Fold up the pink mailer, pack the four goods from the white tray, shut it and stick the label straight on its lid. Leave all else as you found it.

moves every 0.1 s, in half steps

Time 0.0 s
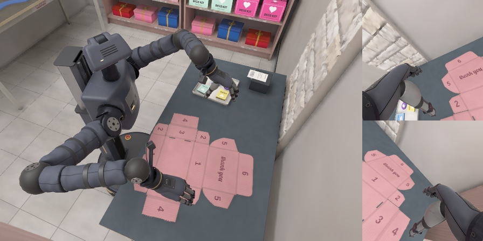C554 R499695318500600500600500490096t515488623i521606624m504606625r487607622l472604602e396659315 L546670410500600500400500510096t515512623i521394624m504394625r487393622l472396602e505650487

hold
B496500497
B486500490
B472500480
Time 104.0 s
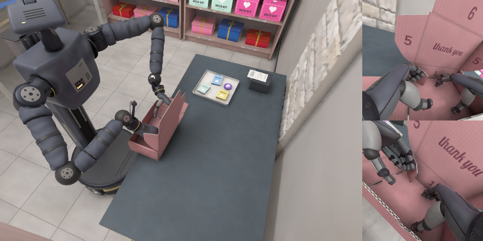C554 R468741405504599510599497485079t514499625i521592626m503594625r487595622l472595607e394704339 L480730427478556420404499526064t515493624i521414625m504414625r488413621l474416611e470657537

Rt501512501i500498500m501497501 L511506457498466494500i500499500e527510428
Rt501513501i500497500m501497500 L509502481499484498500e512500469
L499492516501512502500e490484527
Rt500511501i500499500 L496486540505528504500e474478560
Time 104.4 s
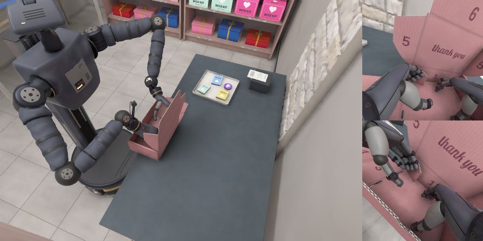C554 R467741405504599510599498485078t515499625i521589626m504594625r487595622l472595607e394704339 L481729427481557420403500523064t515493624i521413625m504414625r488413621l474416611e472656531

Rt500509501i500501500m500498501 L497484547507534503500i499500500
Rt501507501i500502500 L502482543510532497500
Rt501505501i500503500m500499501 L508480541514530492500
Rt501505500 L512476538517528486500
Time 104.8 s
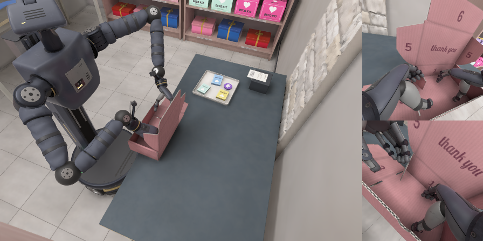C554 R468741405504599510599498485079t514499625i521592626m504593625r487595622l472595607e394705339 L480725437466564431411500545064t515493624i520414625m504414625r488413621l474416611e466651544

Rt501506501 L515472534516524481500
Rt501509501i500499500m500499501 L514474527513518481500
Rt501509501 L514478519510514480500
Rt501508501 L513480518509512481500e485478513
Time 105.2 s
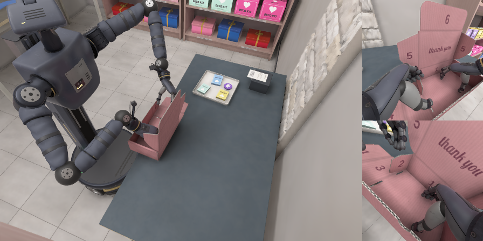C554 R467741405504599510599497485079t514499624i521591626m504594625r487595622l472595607e394705339 L483719443469576443418509557064t515493624i520414625m504414625r488413621l474416611e461642548

L511484512506510488500e488490514
Rt501507501i500501500 L505494504504504495500e495498506
Rt501506501
hold
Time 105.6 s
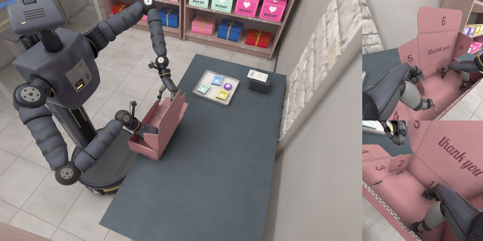C554 R467741405504599510599497485079t514499624i521592626m504593625r487595622l472595607e394705339 L483718445470578445420511559064t515493624i520414625m504414625r488413621l474416611e460641550

Rt501507501
Rt501508501i500499500 L498498501500506493500
Rt501509501 L491494504496514481500
L483492507496518474500
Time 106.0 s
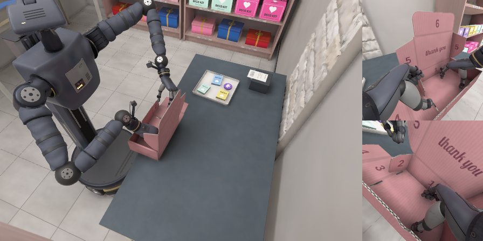C554 R467741405504599510599497485079t514499625i521591626m504593625r487595622l472595607e394705339 L482717445474580446426519564064t515493624i520414625m504414625r488413621l474416611e458643552

L480492510495520472500
L481490508495522472500
Rt501508501 L480492510495522472500
L480494510495520472500
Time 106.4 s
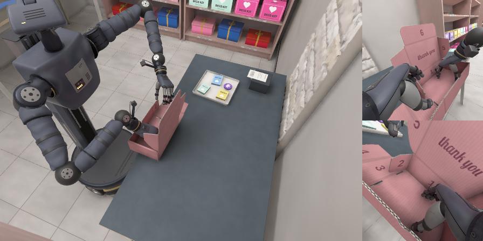C554 R467741405504599510599497485078t514499625i521591626m504594625r487595622l472595607e394705339 L477715448484583446443537574064t515493624i520414625m504414625r488413621l474416611e453650560

Ri500501500 L477494509496520474500
Rt501507501 L478494511496520474500e467552536
Re488512501 L478494511495520472500e461558535
Rt501508501e487510499 L479498515495520472500e462548530
